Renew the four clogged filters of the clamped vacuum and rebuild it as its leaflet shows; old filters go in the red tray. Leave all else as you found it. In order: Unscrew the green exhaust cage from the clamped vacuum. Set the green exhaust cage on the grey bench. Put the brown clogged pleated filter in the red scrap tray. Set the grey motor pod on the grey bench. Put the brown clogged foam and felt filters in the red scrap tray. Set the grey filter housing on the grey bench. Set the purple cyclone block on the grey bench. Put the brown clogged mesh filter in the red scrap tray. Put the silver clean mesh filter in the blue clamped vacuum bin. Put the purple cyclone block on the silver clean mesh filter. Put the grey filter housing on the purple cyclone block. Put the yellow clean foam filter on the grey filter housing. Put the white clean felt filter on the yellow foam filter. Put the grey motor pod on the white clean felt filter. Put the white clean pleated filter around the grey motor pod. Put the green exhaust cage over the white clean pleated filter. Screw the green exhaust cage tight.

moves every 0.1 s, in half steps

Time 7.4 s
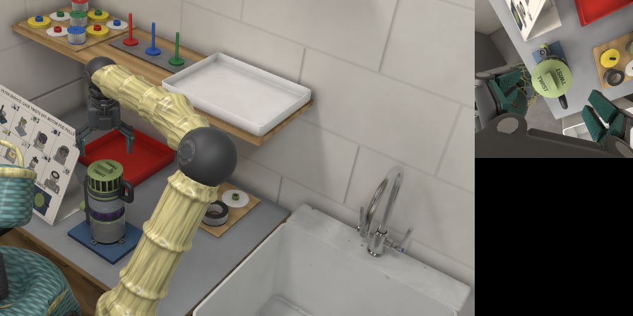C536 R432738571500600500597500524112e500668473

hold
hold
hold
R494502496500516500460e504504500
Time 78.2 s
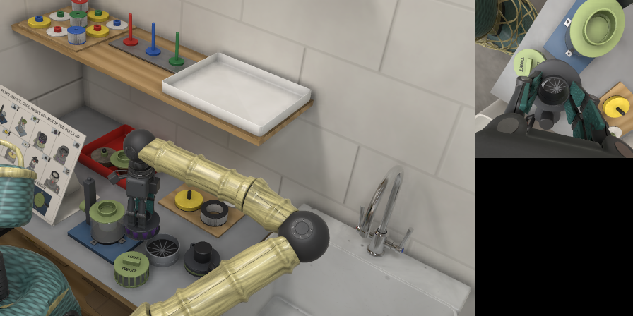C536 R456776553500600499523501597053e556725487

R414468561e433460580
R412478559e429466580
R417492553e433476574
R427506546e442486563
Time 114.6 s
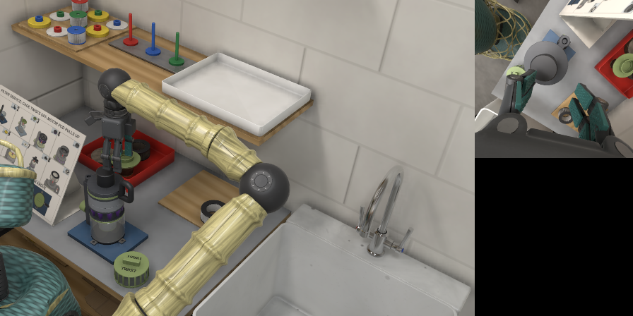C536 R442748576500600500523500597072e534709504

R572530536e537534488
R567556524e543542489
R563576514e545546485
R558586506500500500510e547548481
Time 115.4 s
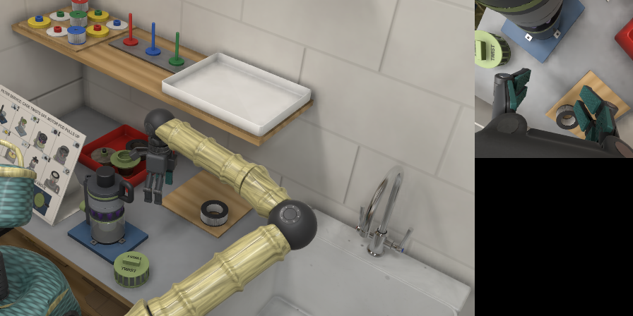C536 R470781582500600500523500597091e553729497

R575564521e533544478
R582550529500500498506e529538480
R588542537e523532483
R590538540500500500505e521532485
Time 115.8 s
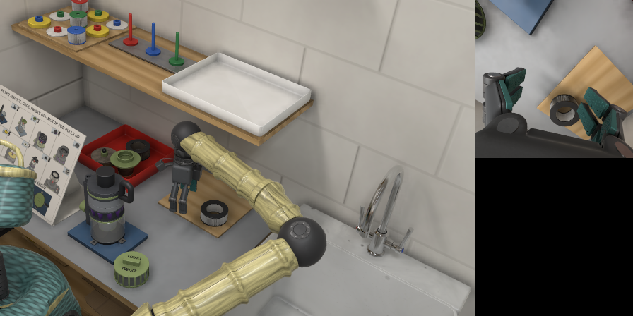C536 R489792589500600500523500597103e559738493

R590536540e519532487
R588536537e515530491
R576536533e512526493
R559532526e508520496
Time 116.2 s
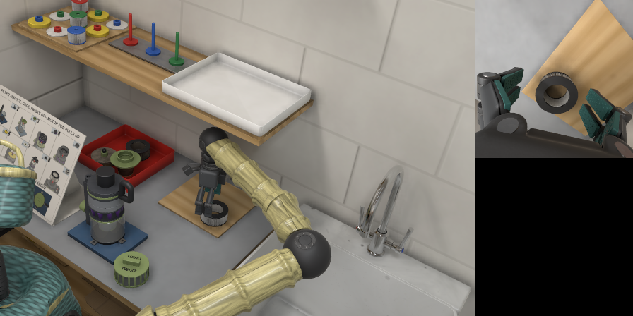C536 R506800596499600499523501597106e563745490

R533524516e504514500
R510514507
hold
hold
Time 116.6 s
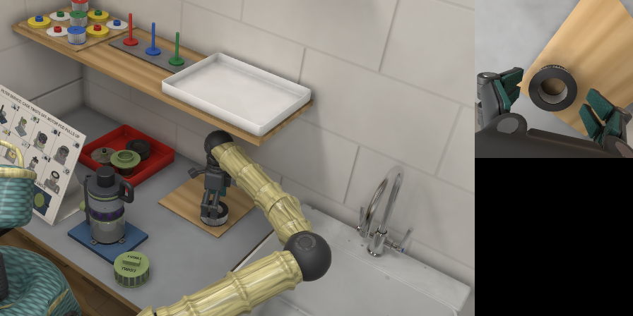C536 R510803598500600500523500597106e564747490

R498500500
hold
hold
hold
R502518498500500500497
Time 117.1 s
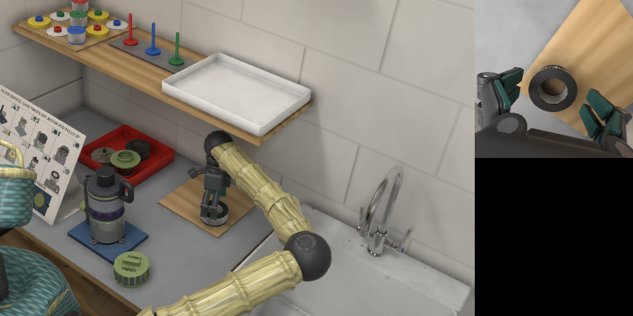C536 R510803598500600500523500597106e564747490

R506536498
R506540498
R502532500e504518504
R498518500
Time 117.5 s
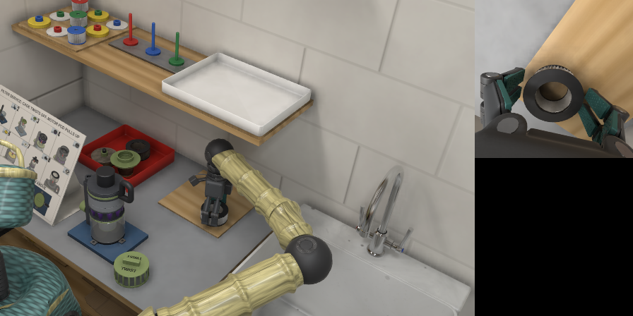C536 R511811597500600500523500597103e565750490

hold
hold
R500498500500500500478
R500498500
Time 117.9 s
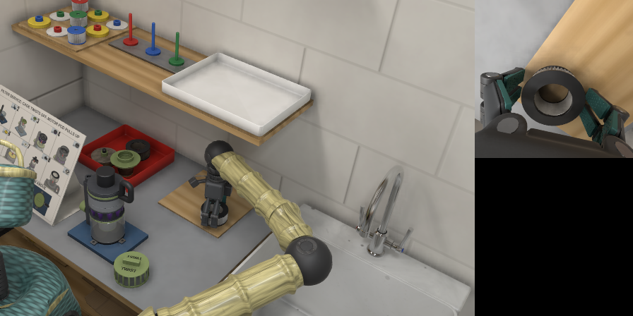C536 R511812597500600500523500597103e565751490

hold
hold
R496498500
R486482493
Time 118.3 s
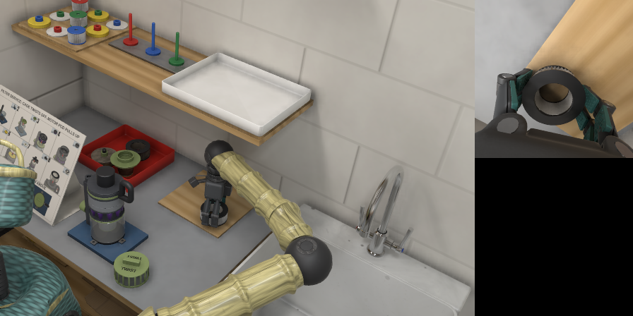C536 R511812597500600500523500597084e565751490

R471462484500500498496
R448450473
R428448464500500500500e492474500
R420448459e490476503
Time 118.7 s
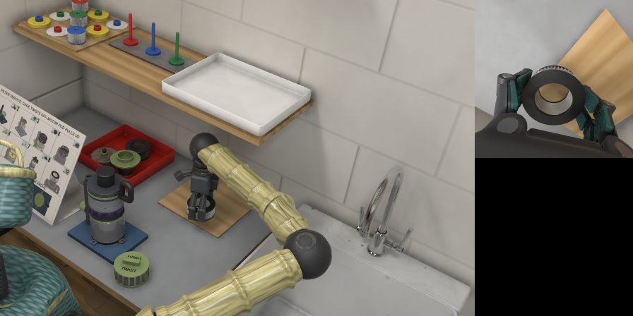C536 R498801591501600501523499597084e563745490

R418450459e486470507
R418446461e481464511
R420444465e479462513
R422438469e475460516
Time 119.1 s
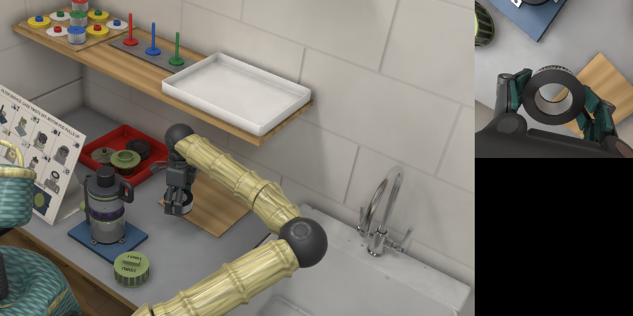C536 R480789582500600501523499597084e560737491

R425434475e471458520
R429428484e467454520
R433422488e463452522
R438416496e460452524
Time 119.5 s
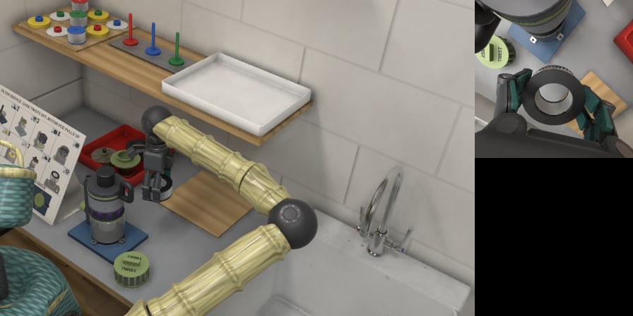C536 R467775579500600500523500597084e553727496

R442412502e458452523
R444414505e454452523
R445414507e453452521
R438424500e451454521
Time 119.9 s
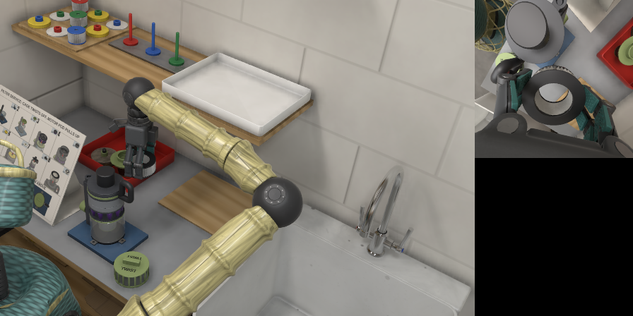C536 R453753580500600500523500597084e543716501

R429440488e453458519
R422462473e459464516
R424482463e465470512
R436504460e475480509
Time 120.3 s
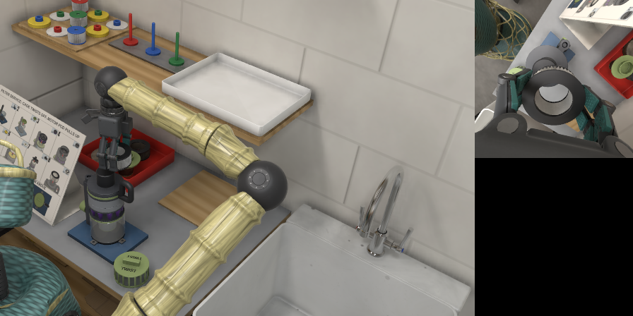C536 R438746574500600500523500597084e533708504

R452516467e486490507
R475518480e496500506
R492514494
R500508500
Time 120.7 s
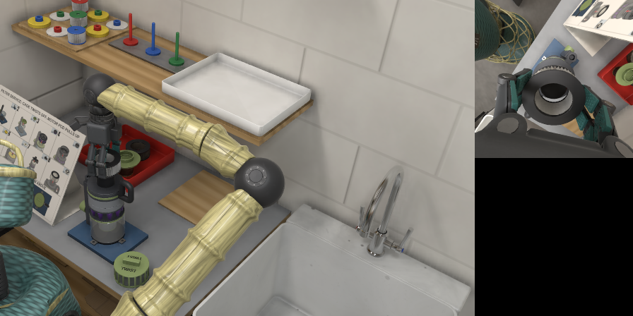C536 R431749570500600500523500597084e531707505

hold
hold
hold
R500512500
R500526500
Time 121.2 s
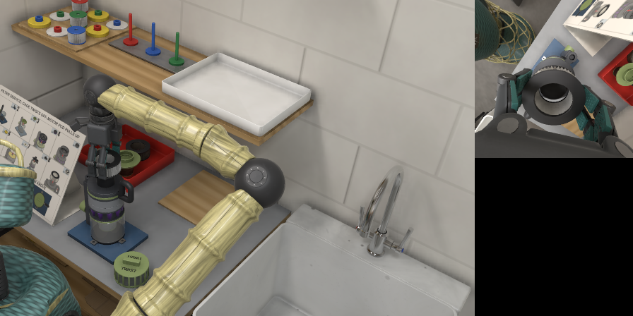C536 R431751570500600500523500597084e531707506

R500538500
R500542500e510518507
R500536498e507518508
R500526500e506512506
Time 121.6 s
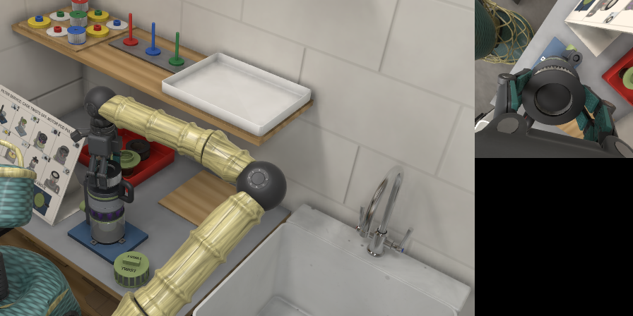C536 R431759570500600500522500597084e533710507

R500516500
R500510500
hold
hold
R500502500500500500520
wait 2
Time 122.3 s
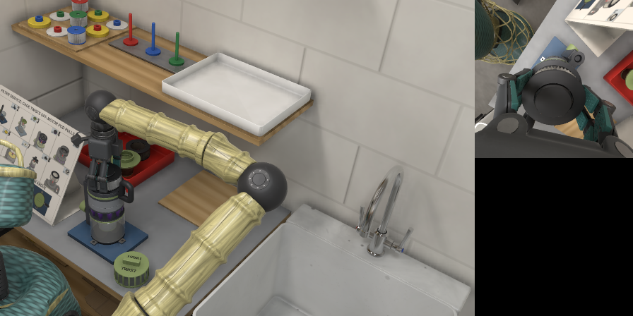C536 R431761570500600500523500597084e534711507

hold
hold
hold
hold
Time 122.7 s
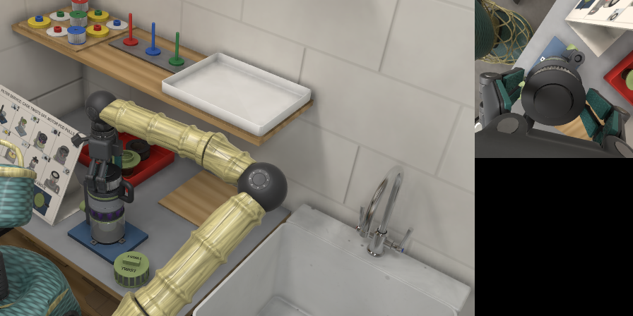C536 R432762570500600500523500597104e534711507

hold
R498494500
R498486500
R498474500
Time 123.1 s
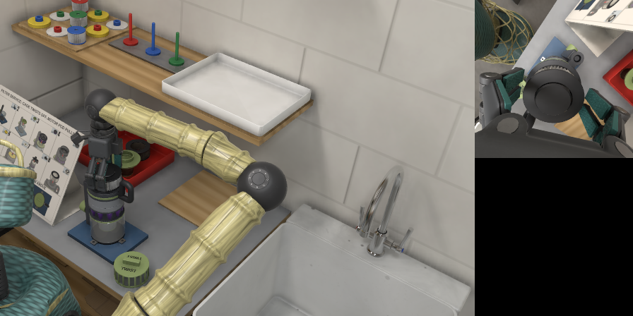C536 R431760570500600500523500597104e533711507

R500462500
R516462493e507492482
R543470481e530506468
R568488468e551518451
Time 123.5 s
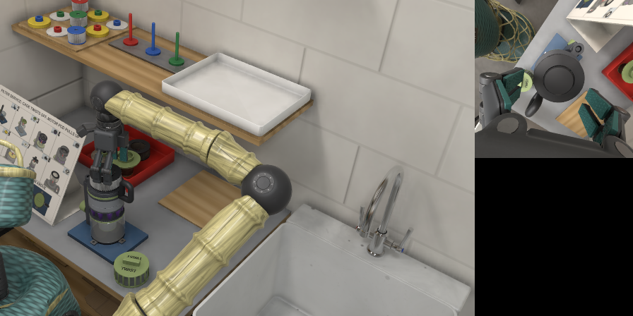C536 R438752567499600500523500597104e536709503

R583508459500498500500e564526440
R583528451500498498494e568536436
R575544447500498498500e566542436
R562556442498498500482e560544440
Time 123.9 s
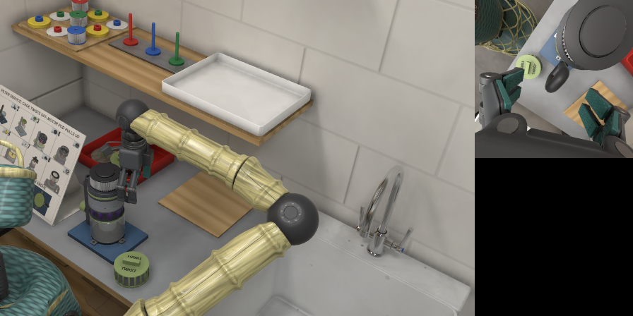C536 R455760556500600501521499598104e550717488

R550564435498498500500e556544439
R534570432500498500469e545542447
R514574435e534538462
R493580443498498500473e521530483
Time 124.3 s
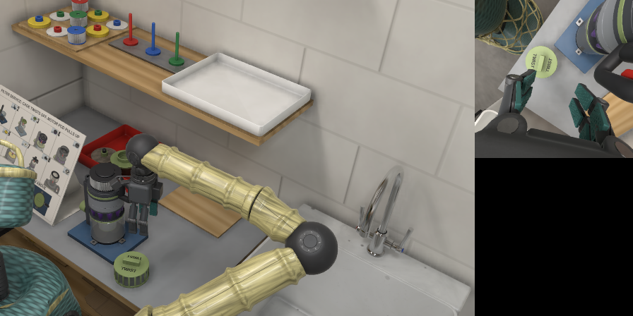C536 R461776541500600501520499598069e561727477

R475586452e508522506
R466582462498498500494e501518520
R468572470e497514524
R477554481e497512520
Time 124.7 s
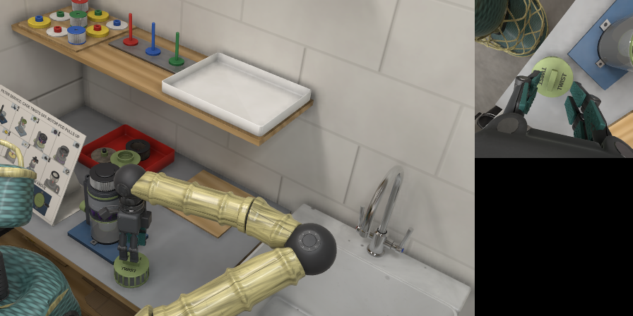C536 R455794533500600500519500598056e562731480

R489528491e499508512
R498510498
R500504500
hold
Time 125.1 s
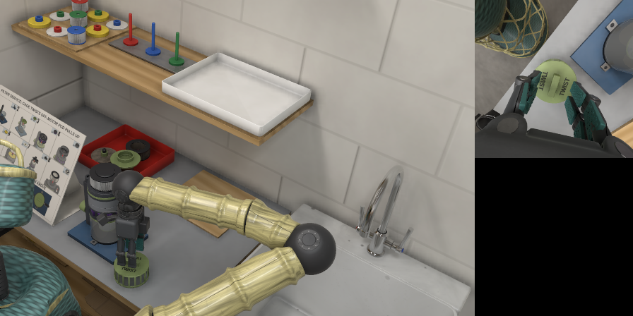C536 R454796533500600500519500598056e562732481

hold
hold
R500512500500500500484
R500526500
R500526498
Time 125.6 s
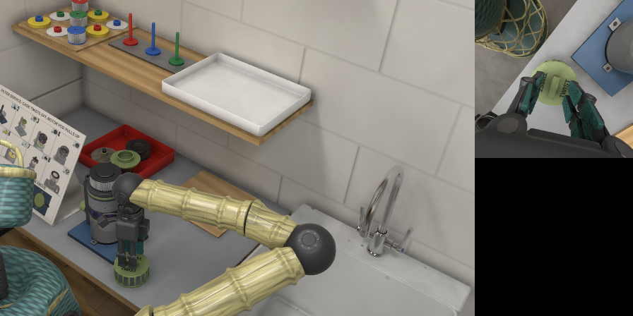C536 R454799533500600500519500598039e562733482

R500518500
R500508500
hold
R500500500500500500467
